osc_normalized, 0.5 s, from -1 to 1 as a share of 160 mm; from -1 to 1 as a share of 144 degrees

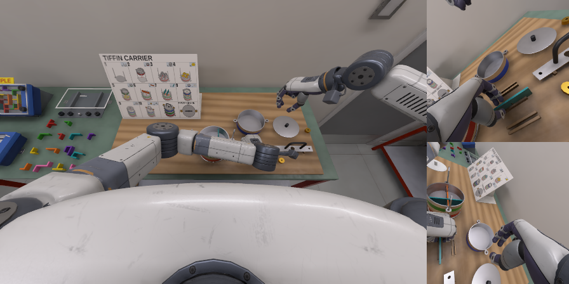R 473 -268 234, 0 1 -100, 70 71 0, 20, tips 15 29 124, 24 65 125, 6 64 125, -10 40 66, -22 39 60. L 370 -170 54, 0 0 -100, -100 0 0, 13, tips 15 -33 124, 24 -61 125, 7 -60 125, -10 -40 66, -21 -39 60. Base. Head 0 63. Camera 113 0 648, 45 0 -89, 0 -100 0

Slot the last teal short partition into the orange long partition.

[0.000, 0.000, 0.000, 0.000, 0.000, 0.000, 0.58, 0.000, 0.000, 0.000, 0.000, 0.000, 0.000, 0.000, 0.000, 0.000, 0.000, 0.000, 0.000, 0.000, 0.000, 0.000, 0.001, -0.002, -0.011, 0.000, 0.000, 0.000, 1.00, 0.001, -0.035, 0.000, 0.000, 0.037, 0.001, -0.006, 0.047, 0.001, 0.000, 0.000, 0.000, 0.000, 0.000, 0.000, 0.000, 0.000, 0.000, 0.000, 0.000]
